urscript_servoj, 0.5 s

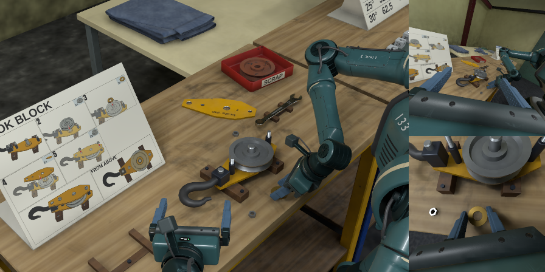R joints 79 16 -112 125 -144 95 121, 363 -35 16, 58 -5 -81, -8 -100 1, 43. L joints 14 47 18 95 -53 86 -55, 438 319 261, 28 -96 -7, -95 -29 7, 110. Torso joints 415. Base. Camera 140 946 996, 31 -71 -63, -91 -40 0
servoj([1.3826, 0.2711, -1.9622, 2.1845, -2.5135, 1.6565, 2.1160]) # right
rq_move(156) # right
servoj([0.2505, 0.8243, 0.3109, 1.6585, -0.9189, 1.5030, -0.9530]) # left
rq_move(0) # left
set_torso([0.415])
set_base([0.000, 0.000, 0.0000])

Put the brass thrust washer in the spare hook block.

servoj([1.4258, 0.2779, -1.9072, 2.2258, -2.4458, 1.6921, 2.1029]) # right
rq_move(179) # right
servoj([0.2512, 0.8251, 0.3113, 1.6589, -0.9182, 1.5029, -0.9517]) # left
set_base([0.000, 0.000, -0.0001])
